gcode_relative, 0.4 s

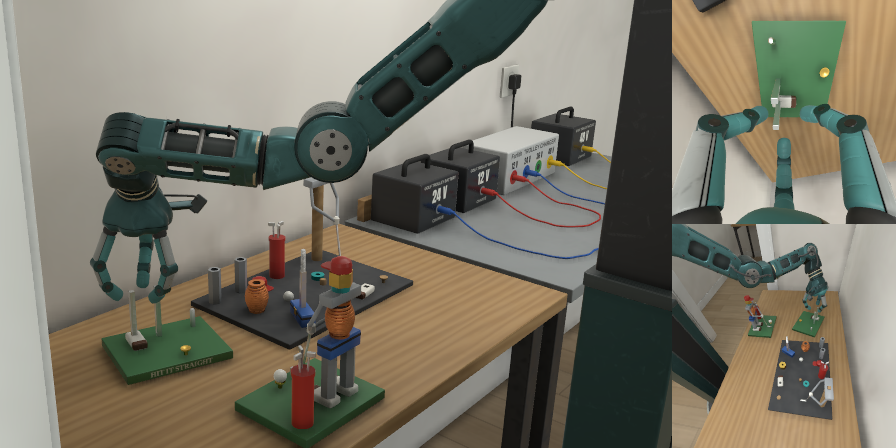R 527 284 108, 3 5 -100, -65 76 2, 44, tips 0 -31 153, 27 15 153, -26 15 153. Camera -384 936 606, 60 -72 -34, -77 -64 2

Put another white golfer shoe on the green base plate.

G91 G1 X-0.5 Y-2.0 Z48.4 A0.0 B0.0 C0.0 S37.2
M100 (thumb) 0.0 3.7 0.0
M100 (index) -2.2 -1.7 0.0
M100 (middle) 2.5 -1.4 0.4
